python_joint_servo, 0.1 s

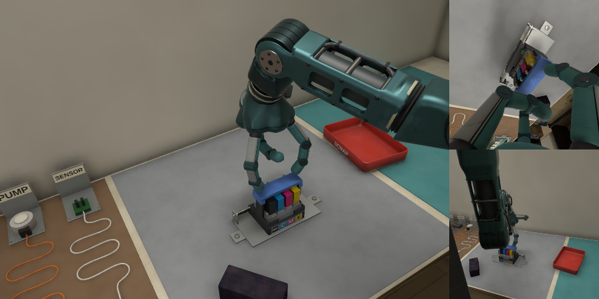R joints -43 0 105 -12 -77 -156, 327 211 108, -15 -5 -99, -93 -32 16, 64, tips 0 29 106, 38 22 152, -41 23 152. Torso joints 823. Base. Camera -177 354 541, 80 -10 -59, -17 -98 -7
arm.servo_j([-0.747, -0.005, 1.833, -0.215, -1.336, -2.730])
arm.gripper.move(0.064)
arm.move_thumb(0.000, 0.029, 0.106)
arm.move_index(0.038, 0.022, 0.152)
arm.move_middle(-0.041, 0.023, 0.152)
torso.move(0.823)
base.move(0.000, 0.000, 0.000)

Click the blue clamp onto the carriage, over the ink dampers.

arm.servo_j([-0.748, -0.002, 1.847, -0.214, -1.351, -2.733])
arm.gripper.move(0.034)
arm.move_thumb(0.000, 0.001, 0.136)
arm.move_index(0.028, 0.016, 0.152)
arm.move_middle(-0.028, 0.016, 0.152)
